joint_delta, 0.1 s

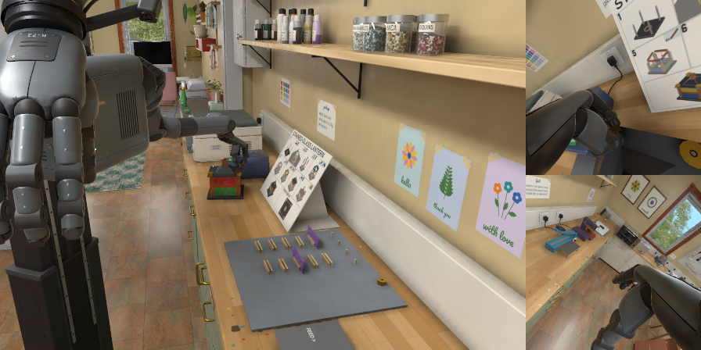R joints 61 114 -43 97 -100 91 -117, 479 -501 530, -1 0 -100, 50 -87 -1, 96, tips 17 -13 122, 29 106 123, 6 107 125, -18 107 121. L joints -33 41 52 68 51 -48 0, 74 846 119, 0 0 -100, -45 -89 0, 14, tips 19 -31 124, 25 -60 124, 6 -63 124, -14 -43 56. Torso joints 848. Base. Camera 740 -762 660, -31 89 -32, 94 33 0

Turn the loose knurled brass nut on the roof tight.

R500499500500499501500500t500500500 L499505501496516499481486t497472489i499514494m500512495r500500500 B500500500
